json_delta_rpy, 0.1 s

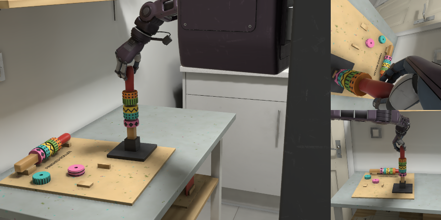R 570 -423 279, 35 -36 -86, 30 92 -26, 27, tips 12 19 104, 20 59 105, 5 57 105, -8 33 52, -18 33 46. Base. Camera -188 607 541, 50 -82 -29, -86 -51 -2

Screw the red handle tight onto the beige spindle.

{"arm": {"position": {"x": 0.9, "y": -0.5, "z": 0.0}, "rotation": {"roll": 1.3, "pitch": 1.8, "yaw": -11.2}, "grip": 0.14, "thumb": {"thumb_x": -0.2, "thumb_y": 1.9, "thumb_z": -0.9}, "index": {"index_x": 0.0, "index_y": -1.0, "index_z": 0.1}, "ring": {"ring_x": 0.1, "ring_y": -0.1, "ring_z": -1.6}}}
